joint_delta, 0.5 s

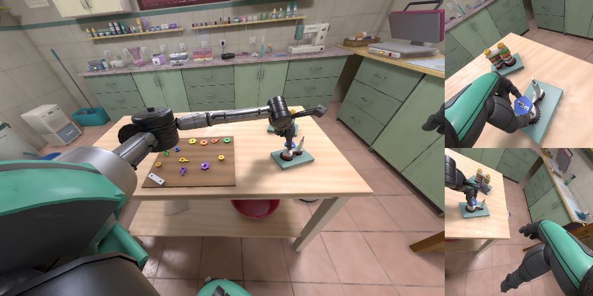R joints 106 47 -62 125 -102 106 -108, 417 -107 1144, 0 0 -100, 100 0 0, 96, tips 15 -12 123, 21 106 124, 4 106 125, -13 107 122, -28 104 102. L joints 84 37 -82 87 49 -62 76, 647 108 902, 6 -25 -97, -97 -24 0, 22, tips 15 -20 124, 15 -70 125, 6 -44 67, -10 -41 60, -21 -41 54. Torso joints 233. Base. Head 34 34. Camera 133 50 1292, 60 46 -65, 56 -83 -8

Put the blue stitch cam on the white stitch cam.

Rt500500500 L466491492481467532512485t500496499i500504499m500500500r500500499l500500500 B500500500
